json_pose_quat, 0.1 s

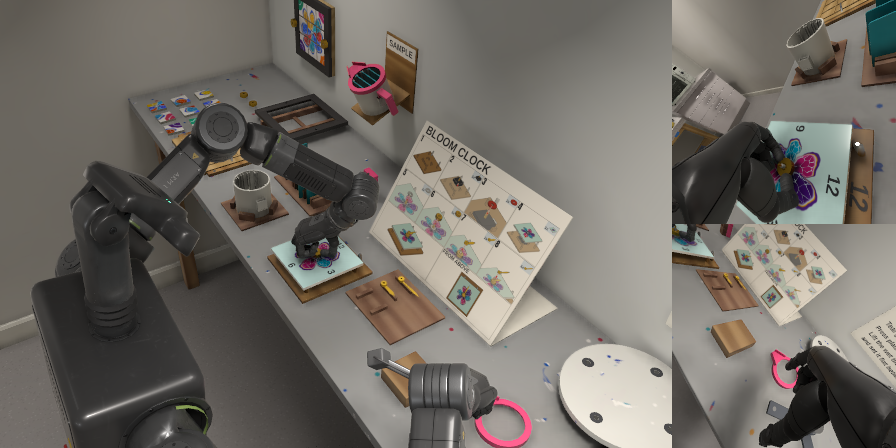R 436 -267 133, 0 0 -100, 91 42 0, 61, tips 15 -5 125, 15 99 125, 6 43 74, -10 41 65, -21 39 59. L 493 261 36, 0 0 -100, 70 -72 0, 9, tips 17 -29 106, 18 -62 107, 7 -43 74, -10 -40 65, -21 -39 59. Base. Camera -8 -670 979, 40 67 -63, 86 -51 0
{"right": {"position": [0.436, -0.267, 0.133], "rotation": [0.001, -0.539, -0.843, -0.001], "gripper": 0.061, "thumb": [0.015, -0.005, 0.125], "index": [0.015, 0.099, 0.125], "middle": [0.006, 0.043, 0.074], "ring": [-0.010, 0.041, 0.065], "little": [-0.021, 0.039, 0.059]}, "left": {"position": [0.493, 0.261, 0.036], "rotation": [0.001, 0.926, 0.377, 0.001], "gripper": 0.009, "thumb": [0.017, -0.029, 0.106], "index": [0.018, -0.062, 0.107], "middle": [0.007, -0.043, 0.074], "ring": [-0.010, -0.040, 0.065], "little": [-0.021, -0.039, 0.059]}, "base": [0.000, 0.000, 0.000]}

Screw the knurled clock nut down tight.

{"right": {"thumb": [0.015, -0.006, 0.124], "index": [0.015, 0.098, 0.125]}, "left": {"position": [0.493, 0.262, 0.037], "rotation": [0.000, 0.971, 0.238, 0.001], "gripper": 0.000, "thumb": [0.018, -0.042, 0.100], "index": [0.020, -0.050, 0.101], "middle": [0.007, -0.043, 0.071], "ring": [-0.010, -0.040, 0.063], "little": [-0.021, -0.039, 0.056]}}
